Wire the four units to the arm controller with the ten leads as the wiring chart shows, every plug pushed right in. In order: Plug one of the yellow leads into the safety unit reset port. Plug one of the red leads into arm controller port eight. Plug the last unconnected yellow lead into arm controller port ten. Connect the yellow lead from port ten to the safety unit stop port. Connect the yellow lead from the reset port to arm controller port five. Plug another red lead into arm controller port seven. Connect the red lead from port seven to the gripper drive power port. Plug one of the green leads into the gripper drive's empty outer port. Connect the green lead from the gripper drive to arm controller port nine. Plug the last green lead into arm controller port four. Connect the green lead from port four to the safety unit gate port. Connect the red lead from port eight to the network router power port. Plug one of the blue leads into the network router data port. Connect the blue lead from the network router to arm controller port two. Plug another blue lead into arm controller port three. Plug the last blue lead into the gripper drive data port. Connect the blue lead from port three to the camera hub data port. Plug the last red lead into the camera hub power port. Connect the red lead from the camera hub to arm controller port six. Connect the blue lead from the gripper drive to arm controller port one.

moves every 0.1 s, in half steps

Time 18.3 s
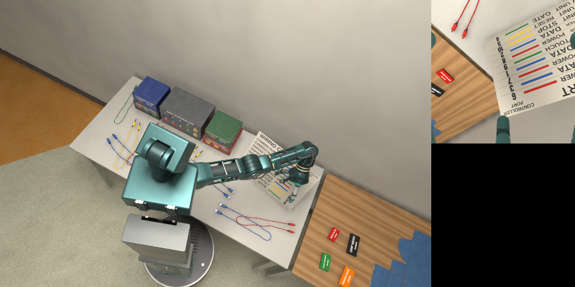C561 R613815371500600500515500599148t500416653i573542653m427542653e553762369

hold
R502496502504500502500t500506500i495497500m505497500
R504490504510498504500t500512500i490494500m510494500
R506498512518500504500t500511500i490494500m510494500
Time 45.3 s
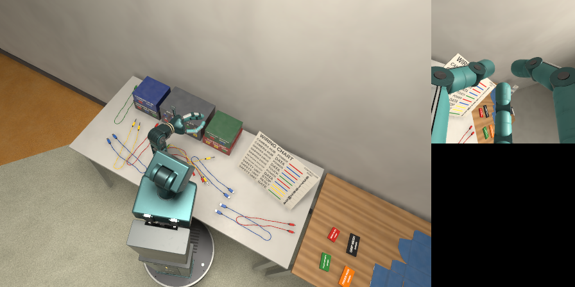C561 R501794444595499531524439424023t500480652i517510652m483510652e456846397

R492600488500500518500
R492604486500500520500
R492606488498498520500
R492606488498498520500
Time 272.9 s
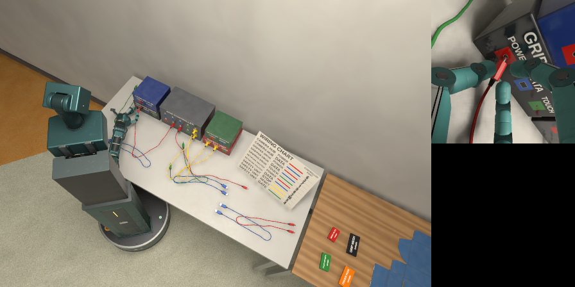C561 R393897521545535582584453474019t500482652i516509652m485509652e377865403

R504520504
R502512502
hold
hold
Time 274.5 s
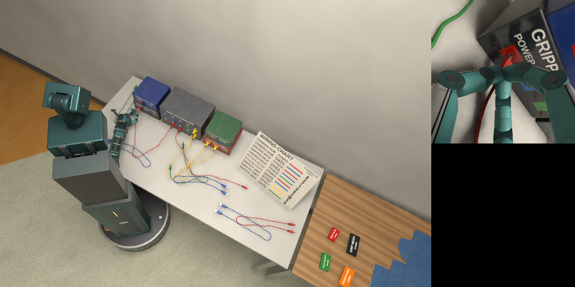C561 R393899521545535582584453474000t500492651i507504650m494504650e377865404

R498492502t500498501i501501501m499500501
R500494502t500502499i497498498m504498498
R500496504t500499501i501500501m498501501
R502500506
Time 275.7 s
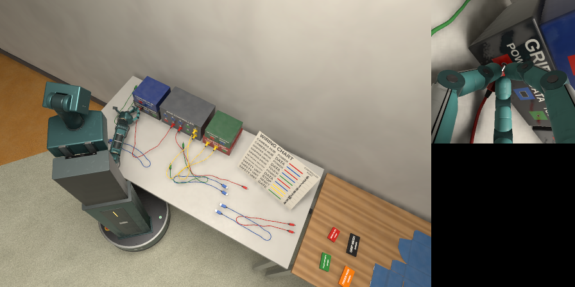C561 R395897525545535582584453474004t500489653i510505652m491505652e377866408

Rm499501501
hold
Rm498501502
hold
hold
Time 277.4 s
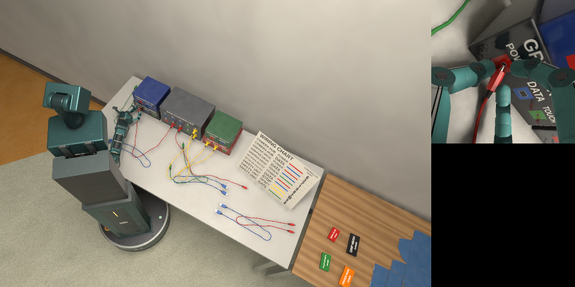C561 R395897525545535582585453474025t500480653i516509652m479512653e377866407

R485472474490500504500m502499499
R481468466484500508500
R483470468484500508500m502499500
R487476474486500508500
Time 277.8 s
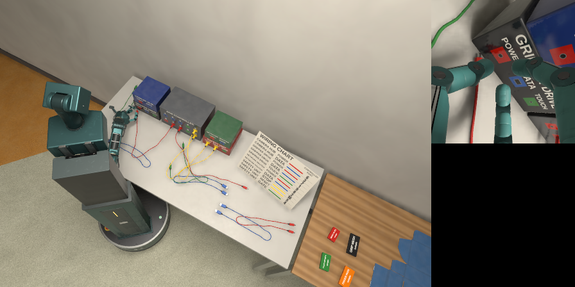C561 R391891518543544579587455478025t500479653i518510652m481511652e377865404

R492482482488500506500
R494488488492500504500
hold
R498500498
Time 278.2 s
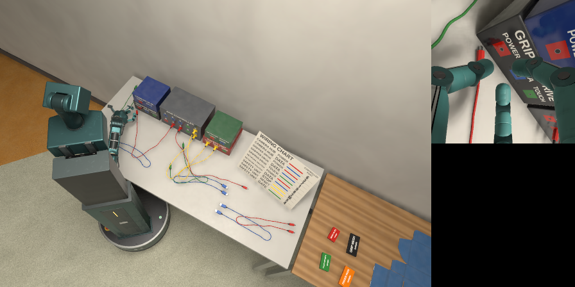C561 R390888515541550576588457481024t500479653i518510652m482510653e377865404

hold
hold
R502500498498494500500
R504500496498486500500
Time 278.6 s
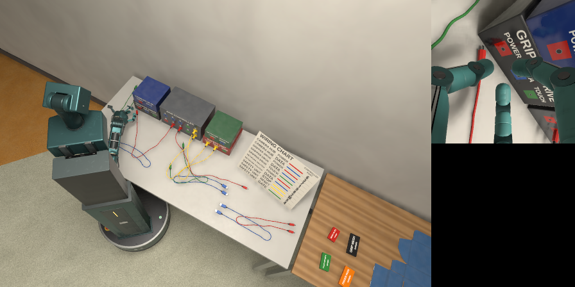C561 R390888515538551577589457484024t500479653i518510652m482510653e377865404

R508500490498478500500
R512502484496472500500
R514502480494470500500
R514504480494468502500
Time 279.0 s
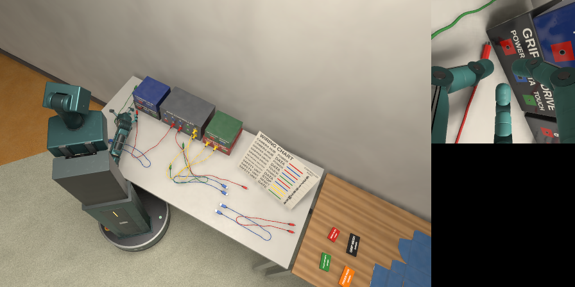C561 R392889511522553582590457504024t500479653i518510652m482510653e375865404

R514516484496470502500
R512526490496474500500
R508526496496480500500
R504520502498486500500
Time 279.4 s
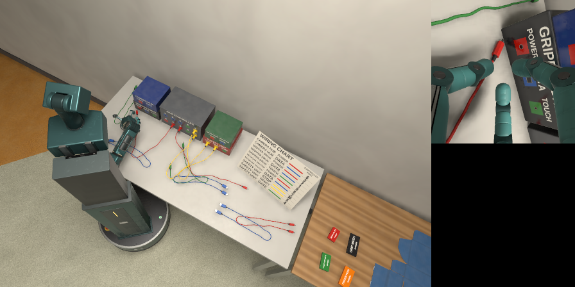C561 R393893510506555583588458522024t500479653i518510652m482510653e375866407

R502512504498492500500
hold
hold
hold
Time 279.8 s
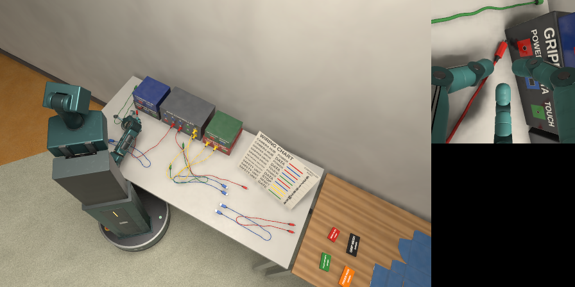C561 R393894510504556583588458524024t500479653i518510652m482510653e376866409

R502504512500494500500
R505510528500486500500
R505514538500482500500
R505516542500480500500
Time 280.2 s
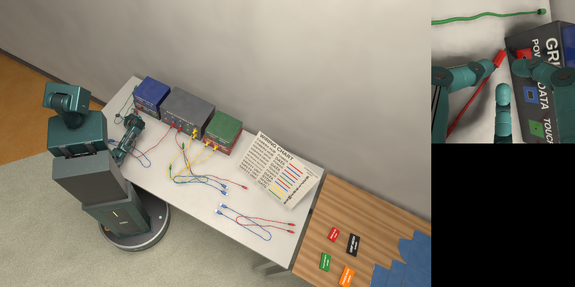C561 R394897516495556583585458533024t500479653i518510652m482510653e379865415

R507516542500478500500
R507514538500480500500
R503516528500486500500
R500518516
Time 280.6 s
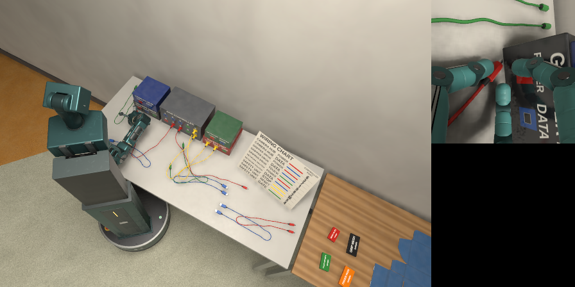C561 R394900523485555582580458543024t500479653i518510652m482510653e385864426

R498522510498498500500
R498522508
R500512504500500500500
hold
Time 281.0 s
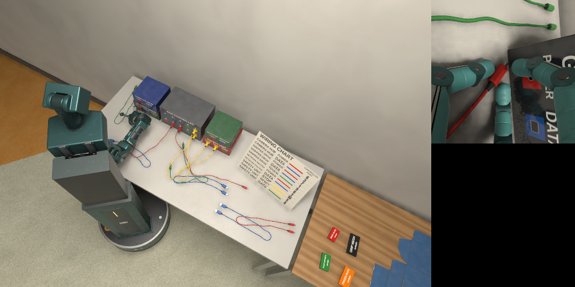C561 R394903525484556582580458544023t500480652i518510652m482510652e386864427

hold
Rt500502500i498499500m502499500
Rt500504500i496498500m504498500
R500504500t500504500
R500504500t500504500i496497500m504498500
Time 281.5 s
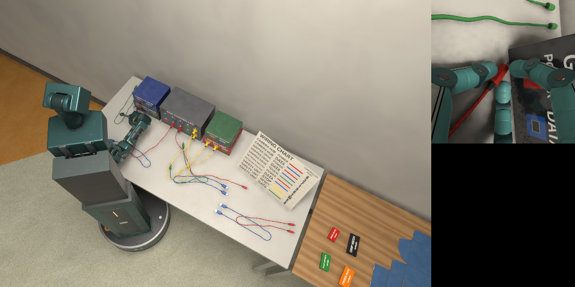C561 R394904525484556582580458544017t500484652i515509653m485508652e386864427

R500504500t500502500i497498499m503498499
R500506500t500504498i493496497m507496497
Rt500507496i490494494m511494494
R500506500t500507496
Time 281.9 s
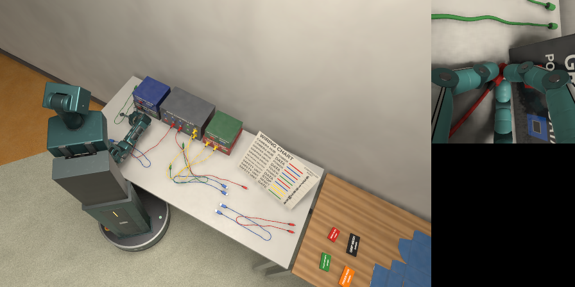C561 R394904525484556582580458544007t500486651i506504649m488507652e386864427

Rt500508496i494496496m511494494
Rt500508497
R500502500i499499500
R500492498
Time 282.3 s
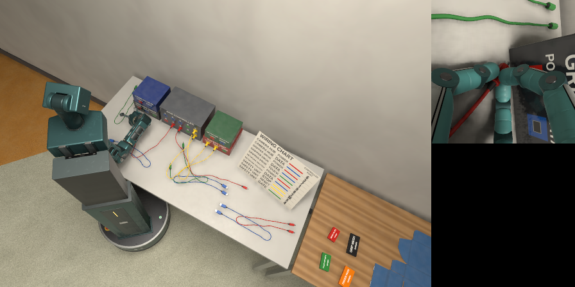C561 R394904525484556581580458544005t500486652i503502647m488507652e386864427

R500480496500502500500
R500472496t500507497i501500501m509495496
R498472494500502500500t500505498i503501502m507496497
R498474494500502500500i502501501
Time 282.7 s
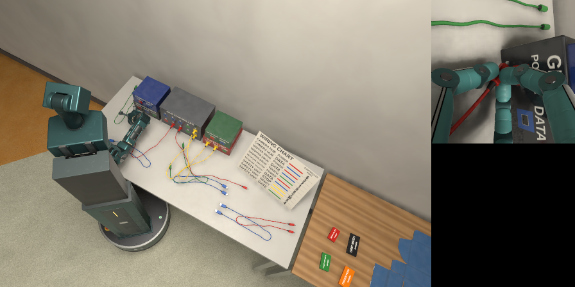C561 R394898523486556582580459543006t500486652i504502648m487507652e385864426

R500476496500502500500t500503499i505503502m504497498
R500486498500502500500
hold
Rt500504498
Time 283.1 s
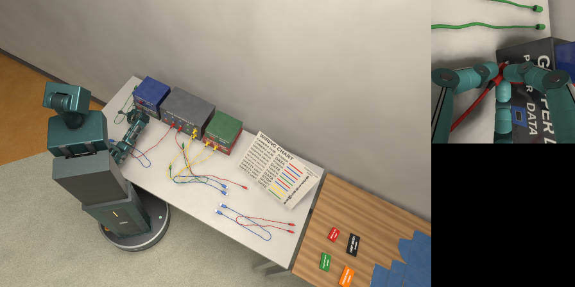C561 R394896523487556582581458542009t500485652i508505650m487507652e385864426

hold
hold
R498498496500506500500i499499500
R494496492500512500500
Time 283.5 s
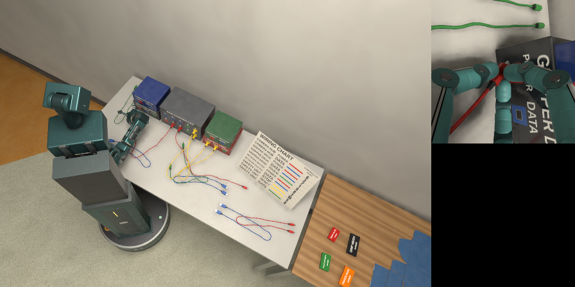C561 R394896523489556582582459539009t500485652i508505650m487507652e385864425

R492494488500518500500m505497498
R492492488500524500500
R492492488500526500500
R490494490500524500500
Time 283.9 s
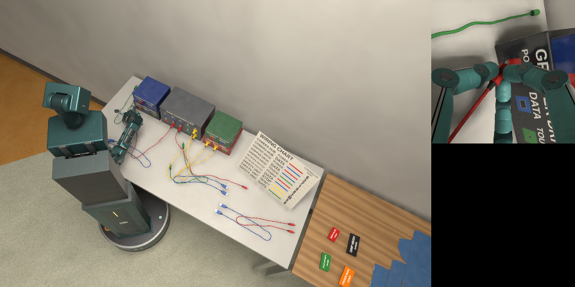C561 R393894520503556583588459525009t500485652i508504650m487507653e380865418

R492498492500524502500
R494500494500526502500
R496500498500526500500
R498502500500524500500
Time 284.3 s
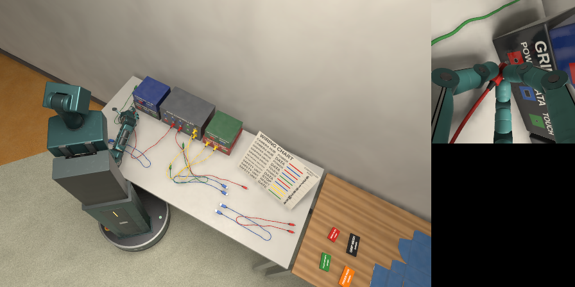C561 R392894519519557580591459508009t500485652i508504650m487507653e378866413

R498504502500524500500
R498506504498524500500
R500506506500524500500
R500506506500522500500
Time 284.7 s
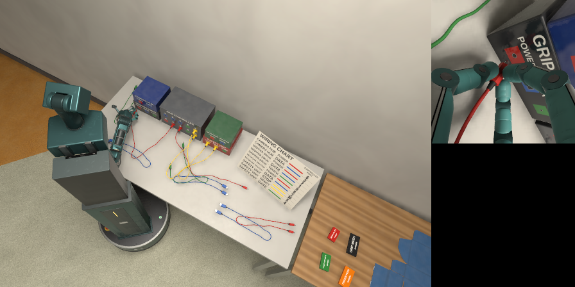C561 R392896520533557575591459491009t500485652i507504650m487507653e377866411

R500506504500516500500
R500502504500510500500
R500502502500506500500
R500500500
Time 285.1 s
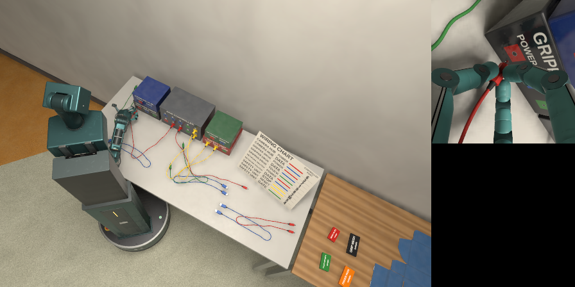C561 R392896521538557572590459485009t500485652i507504650m487507653e377866412

hold
hold
R506502512500502500500t500504498m506496497
R512502522502506498500t500505498i499499499m506496496
R512502522m506496496
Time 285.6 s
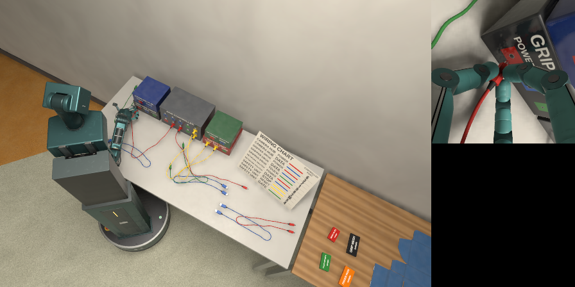C561 R394896523540557572589459483008t500485652i507504650m487507652e378866414

R506500516500502500500m506496496
R504500510m506495497
R504500506m506495497
R504500506m506495497
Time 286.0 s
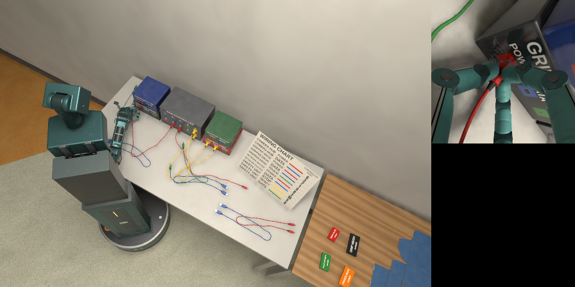C561 R395897525541557572589459482008t500485652i507504649m487507652e378865416

R504500508t500506497i498499499m507495496
Rt500507496i497498498m509494495
Rt500509496i495497497m511493494
Rt500510495i495497497m512492493
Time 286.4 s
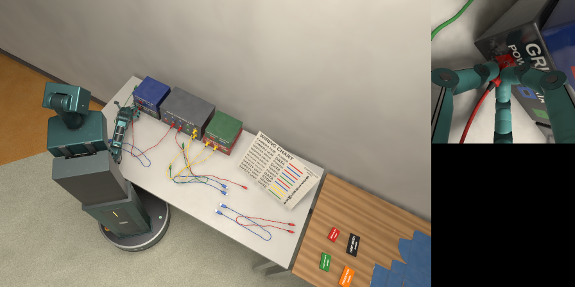C561 R395897526541557572589459482005t500486651i503502647m488507652e378865417

Rt500511495i495497497m514491492
Rt500512494i494497496m515490491
R504500506m515490491
Rm515490491
R504500506i495497497m515490491
